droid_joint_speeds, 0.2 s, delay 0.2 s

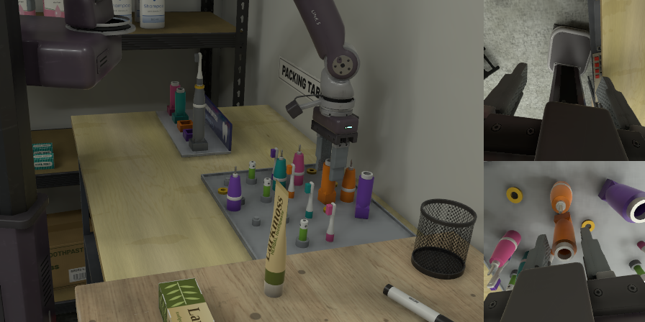R joints 92 56 26 68 0 30 -29, 42 -651 80, 0 -1 -100, -90 -44 0, 43. L joints -17 8 6 129 0 37 17, 334 103 327, 0 0 -100, 0 -100 0, 94. Torso joints 871. Base. Camera -1050 -503 549, 92 3 -39, 5 -100 5

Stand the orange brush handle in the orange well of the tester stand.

[-0.01, -0.03, 0.00, 0.02, 0.00, 0.01, 0.01, 0.99, 0.00, 0.00, 0.00, 0.00, 0.00, 0.00, 0.00, 0.00, 0.000, 0.000, 0.000, 0.00]
